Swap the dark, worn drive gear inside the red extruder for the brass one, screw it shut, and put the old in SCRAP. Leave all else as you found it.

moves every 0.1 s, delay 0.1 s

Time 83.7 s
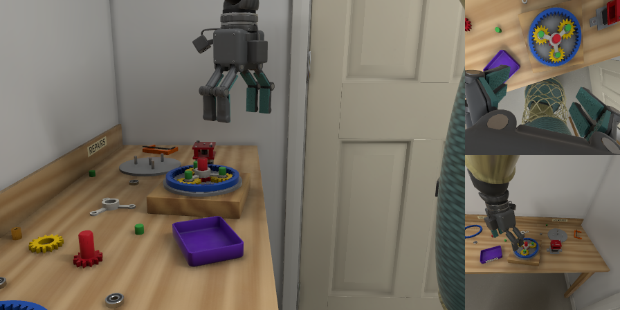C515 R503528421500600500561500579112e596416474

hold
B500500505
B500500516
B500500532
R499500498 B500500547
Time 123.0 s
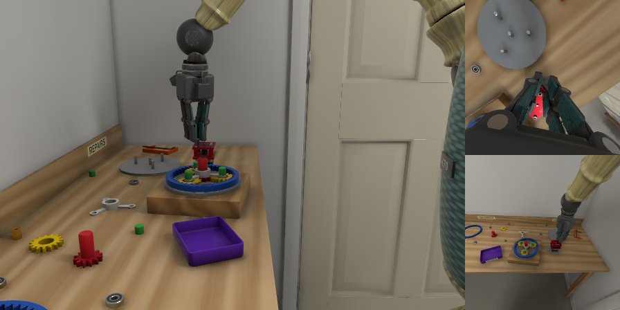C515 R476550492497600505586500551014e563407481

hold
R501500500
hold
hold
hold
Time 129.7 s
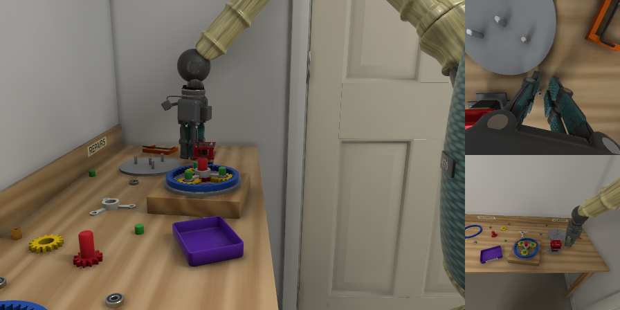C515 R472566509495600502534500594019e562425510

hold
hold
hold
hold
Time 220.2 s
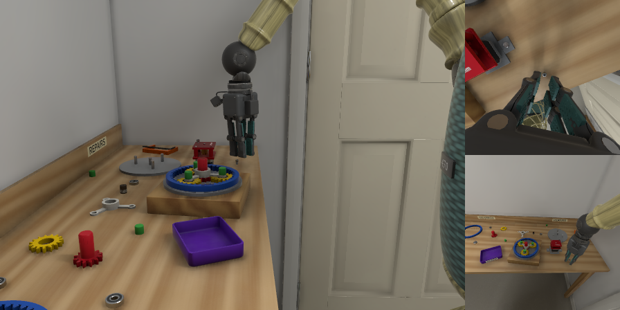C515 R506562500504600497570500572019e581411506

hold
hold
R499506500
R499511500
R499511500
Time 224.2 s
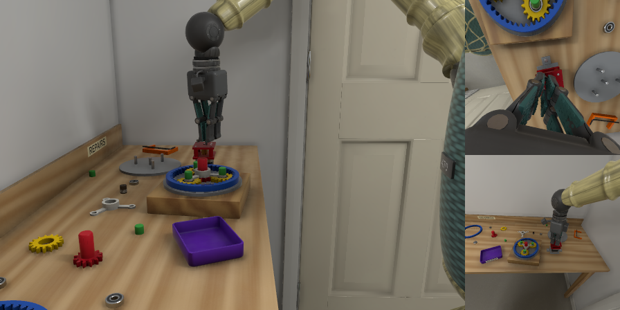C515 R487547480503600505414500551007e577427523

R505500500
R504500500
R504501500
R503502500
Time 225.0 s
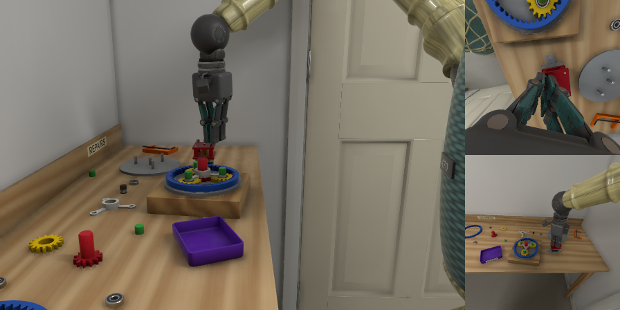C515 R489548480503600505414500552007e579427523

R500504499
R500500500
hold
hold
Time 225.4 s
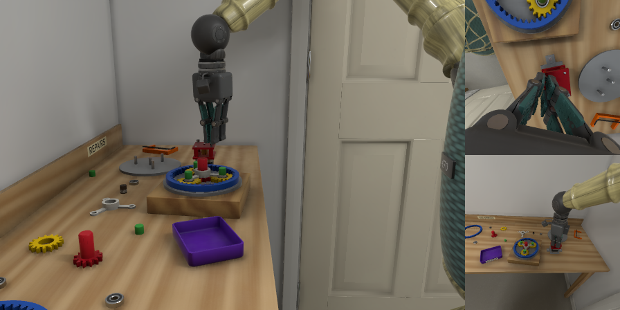C515 R489548480503600505414500552007e579426523

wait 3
R500500499
hold
R500501499
hold
R500501500
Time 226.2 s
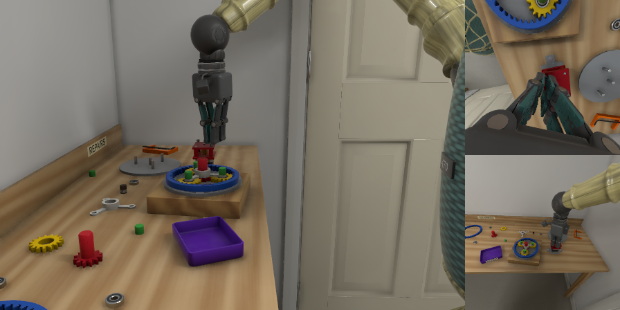C515 R489549480503600505414500552007e578426523

R500501500
R500502500
hold
R501502499
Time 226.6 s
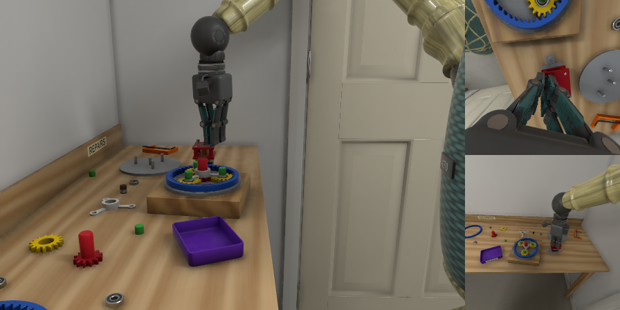C515 R489549480503600504414501552007e578427523

hold
R501501499500500500500
R501502499
hold
R501501499
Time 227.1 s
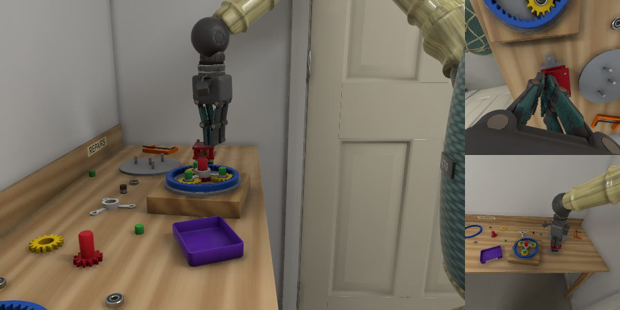C515 R489550480503600505415500552007e578427523

hold
R500501500
R500501500500501500500
hold
hold
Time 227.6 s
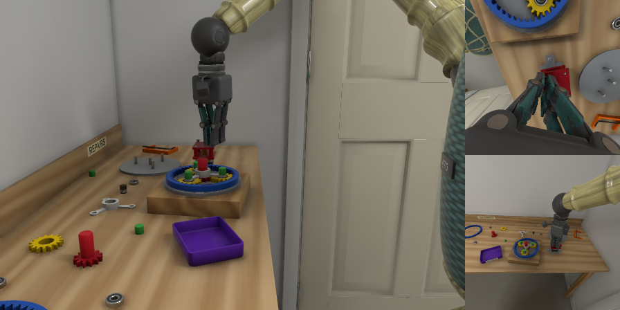C515 R489550480503600504415500552007e578427523

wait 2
R500501499
hold
R499501500
R498501500
R499501500
R499501501
R500501502
hold
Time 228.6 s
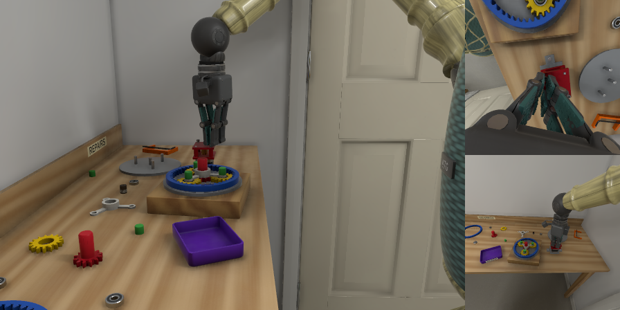C515 R489550480503600504415500553007e578427523

R501501501
R501501500501499499500
hold
R501502499
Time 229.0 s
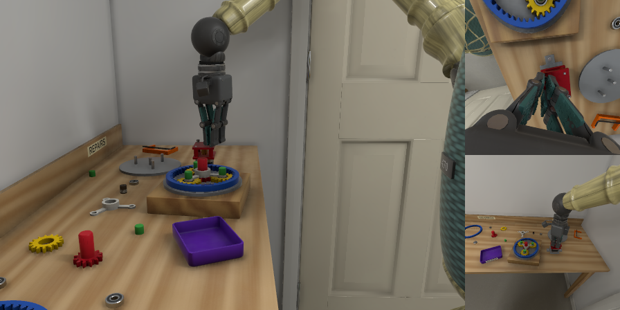C515 R489550480503600504415500552007e578427523

R501501499
hold
R500501499500500500500
hold
R502501499
hold
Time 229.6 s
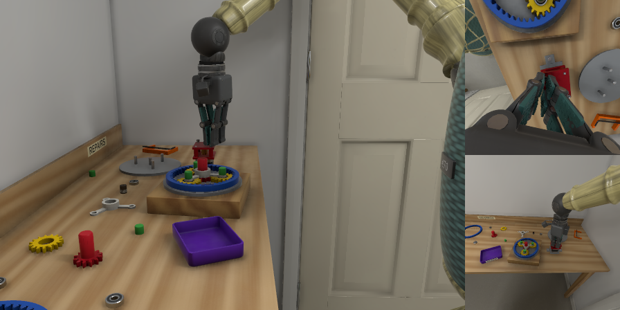C515 R489550480503600505415500552007e578426523

R502502498
R500499499500500500500
hold
hold
hold
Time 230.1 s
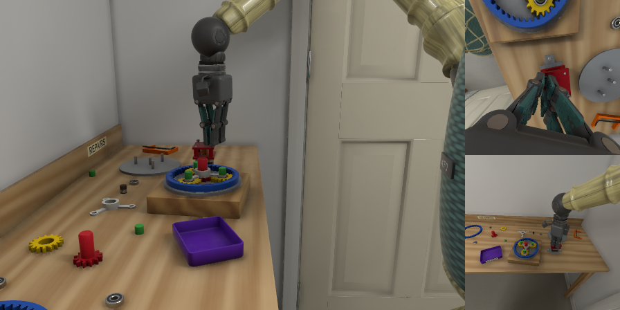C515 R489550480502600505415499552007e578426523

hold
R503500497500524500500
R505501495499548500500e495480475
R504501493500558500500e494476469
R503501492500559499500
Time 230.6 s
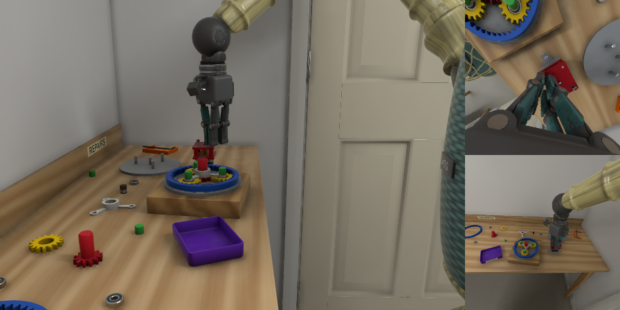C515 R490550479504600503446500584007e577422517

R501501492499559499500
R499501492500559500500e491478459
R498501493500559500500
R496501493500559500500
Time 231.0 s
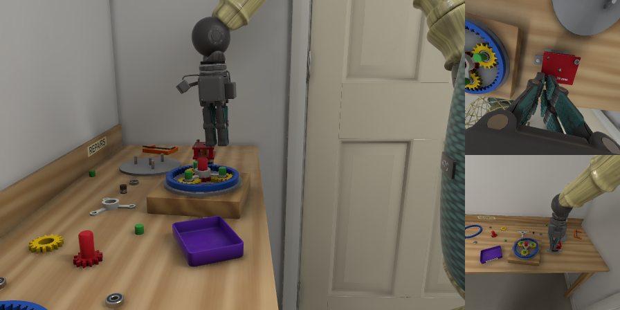C515 R490550476505600498531500595007e574412502

R495501494500558500500
R494501496500558500500e487486454
R493501497500559500500e487489455
R492501499500559500500e486491452
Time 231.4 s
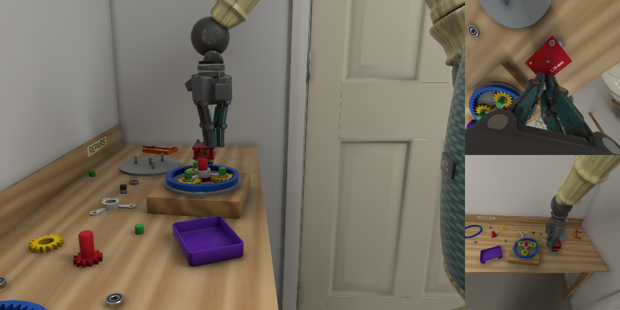C515 R488550473502600495593500538007e570404482

R492501501500558500500e486493450
R493501502501558500500e485496449
R493501504501558500500
R494501505501559500500
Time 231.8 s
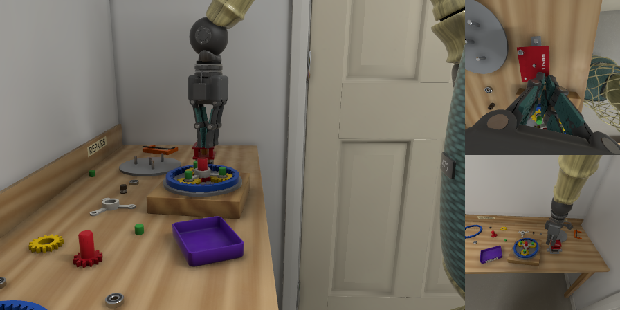C515 R485550474497600495588500453007e564401462

R496501506501559500500
R497501507501558499500e483508446
R499501508501558499500e482511447
R500501507501554500500
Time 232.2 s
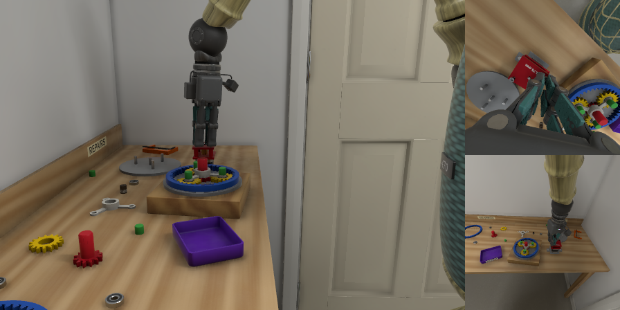C515 R483550476495600498520499402007e557402440

R501501505501534500500
hold
hold
hold
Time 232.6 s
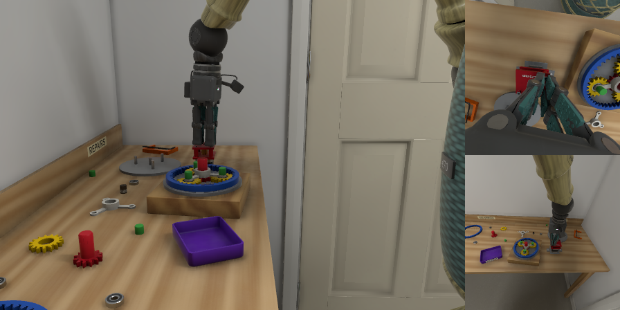C515 R483550478494600501479499402007e553406426

R500501499501491500510
R500501498501480500508
R500501495500463500500
R501501494500448499500
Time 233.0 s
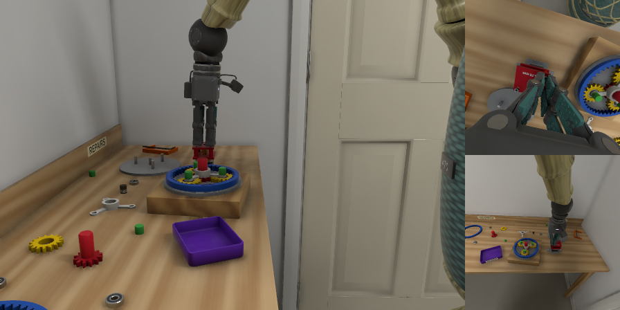C515 R483550477494600501499500400007e554405429

R503501493500440500500e517490556
R504501494499439500500e518493560
R506501495499439500500e517497559
R506501495499440500500e516500556
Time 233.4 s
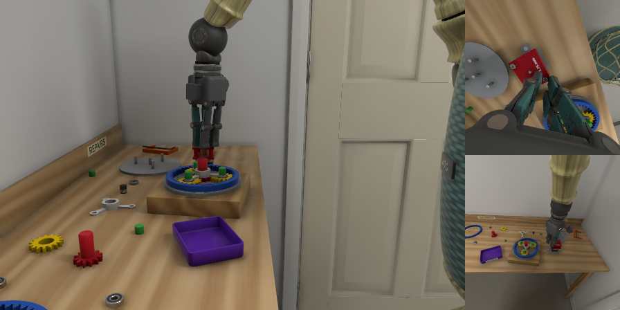C515 R485550474497600496583500444015e562401455

R507499496500440500500e515502554
R508499498500440500500e514505552
R508500501500440500500e513509550
R508500502500440500500e513512550
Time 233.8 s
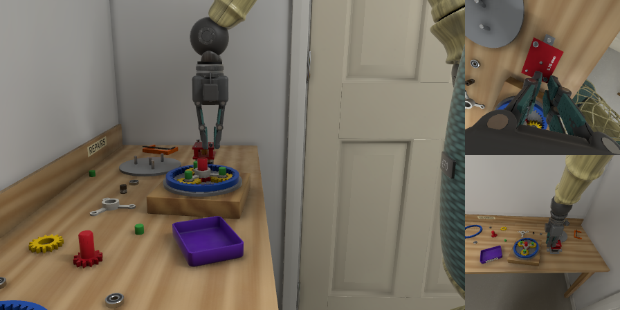C515 R487550473501600495598500519015e567402472

R506500503500440500500e512515550
R505500505500441499500e511517548
R504500507500441499500e510520547
R503499507500440500500e511521546
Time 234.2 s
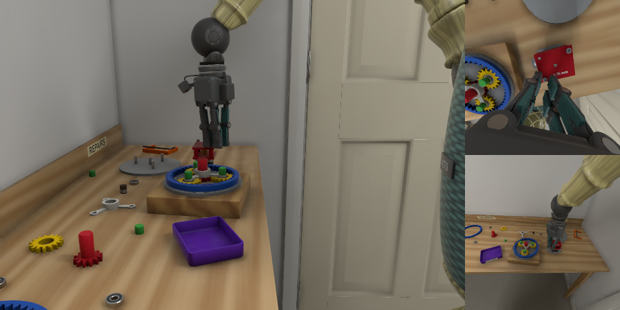C515 R490550475505600498547500588015e572408493

R501499507500440500500e509523543
R499500507500440500500e507525540
R497501507500440500500e506526538
R497500506501445500500e506525533
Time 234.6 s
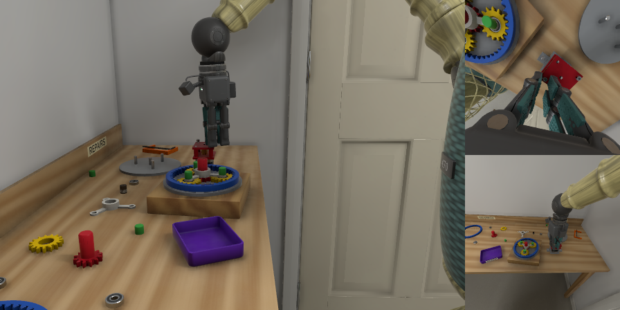C515 R490550479505600502460500592015e576418512

R498500503501465500500e503516519
R499500501500487500500
hold
hold
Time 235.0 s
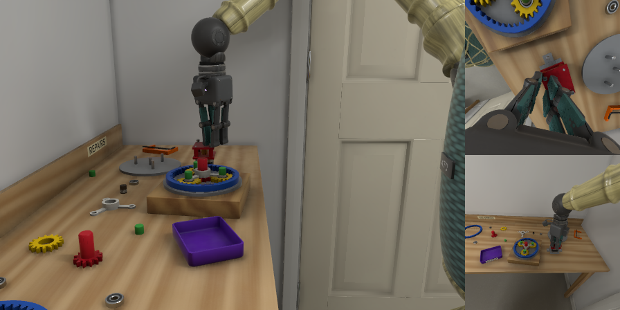C515 R489550480503600504425500567015e578425521

R501500498500509500486
R502500497500520500500
R503499494500537500500
R503499493500552500500e494477469
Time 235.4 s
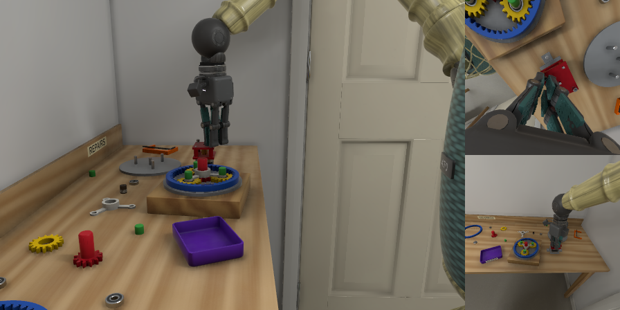C515 R490550479504600503441500581007e577423519

R502499491500559500500e493476464
R500499491500560500500e492476460
R498499491500560500500e491477457
R496499492500560500500e490479455
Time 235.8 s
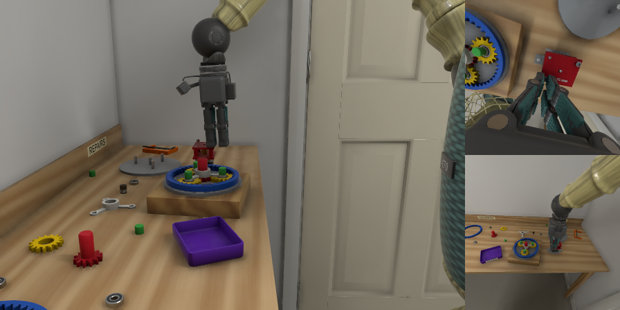C515 R491550476505600498534500594007e573410499

R495499493500560500500e490481453
R494499494500560500500e489483452
R493499496500560500500e488486450
R492499498501559500500e487488449
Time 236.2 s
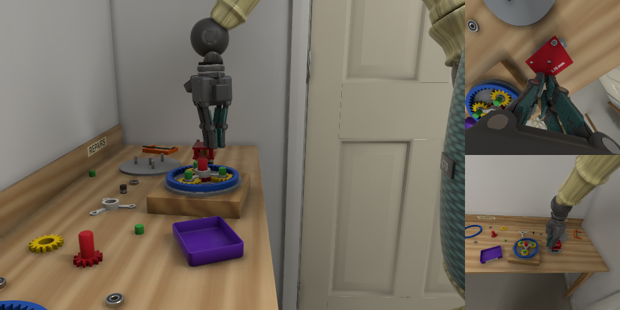C515 R488550473503600495591500542007e570405484

R492499500501559500500e487491449
R492499501501560500500e486494447
R493499503501560500500e486497446
R494499505501560500500e485499445
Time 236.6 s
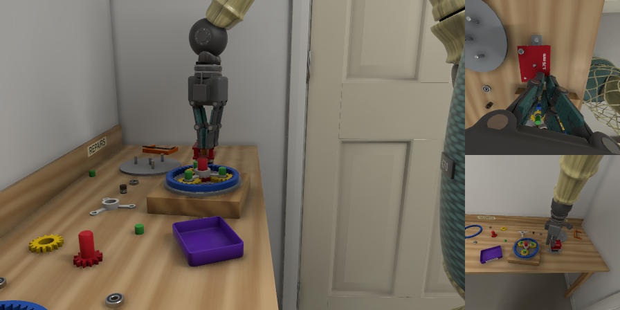C515 R485550473498600494589499455007e564401463

R495499506501560500500e484503444
R497499507501560499500e483506442
R499499508502559499500e482510440
R500499507502555499500
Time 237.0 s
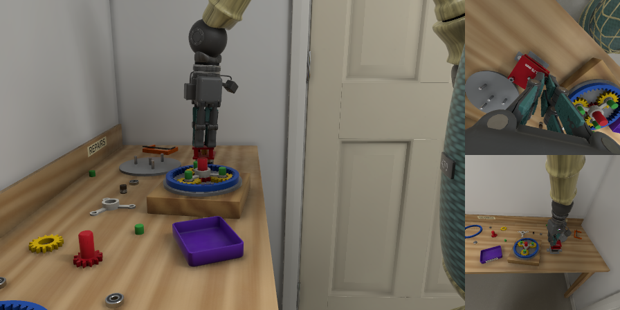C515 R483550476495600497521499402007e557402441

R501499504501535500500
hold
R501499500
R501499500500500499500
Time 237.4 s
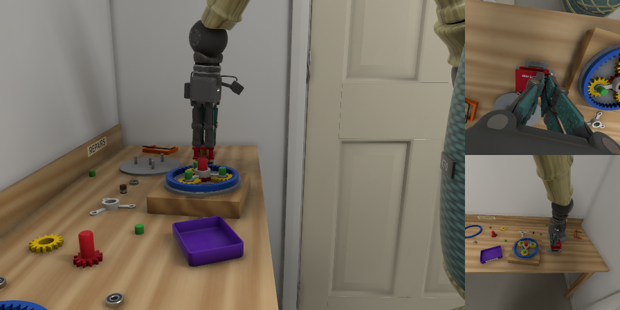C515 R483550478494600501479500402007e553406427

hold
hold
hold
hold
R500499498500491500510
